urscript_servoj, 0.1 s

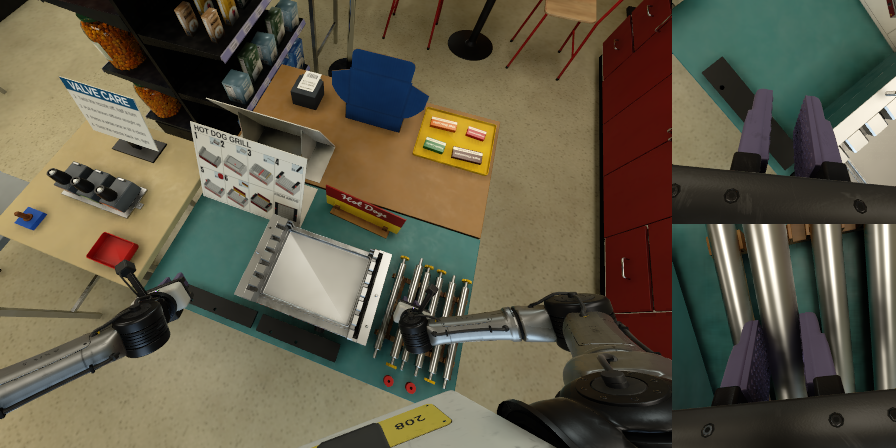R joints 6 46 -82 110 -13 -81 -54, 199 -255 82, 37 -30 -88, -63 -78 0, 25. L joints 76 67 -123 127 9 -59 -78, 417 330 300, 62 6 -78, 10 -100 0, 20. Torso joints 619. Base. Head -17 69. Camera 213 -16 942, 34 -11 -93, -29 -96 0
servoj([0.1073, 0.7966, -1.4348, 1.9201, -0.2185, -1.4167, -0.9507]) # right
rq_move(187) # right
servoj([1.3303, 1.1637, -2.1493, 2.2112, 0.1558, -1.0225, -1.3620]) # left
rq_move(202) # left
set_torso([0.619])
set_base([0.000, 0.000, 0.0000])
set_head([-0.2991, 1.2015])

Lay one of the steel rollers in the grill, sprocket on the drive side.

servoj([0.1356, 0.8711, -1.4375, 2.1282, -0.1825, -1.5523, -0.9807]) # right
rq_move(255) # right
servoj([1.3339, 1.1661, -2.1492, 2.2152, 0.1596, -1.0247, -1.3653]) # left
set_torso([0.617])
